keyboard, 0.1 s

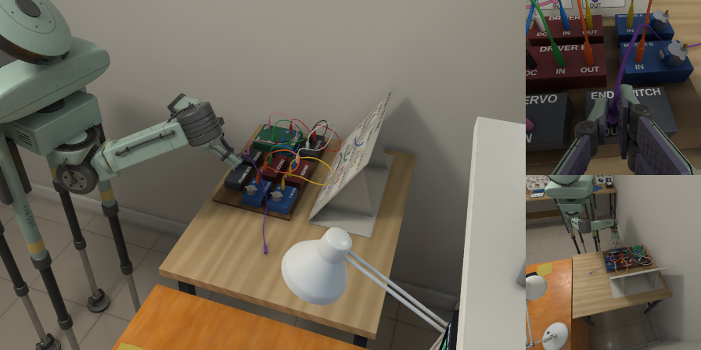R -89 983 1338, 71 61 -36, -44 -1 -90, 9. Base. Camera 1059, 0 61 79, 100 0 0

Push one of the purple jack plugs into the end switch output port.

> r1 x9
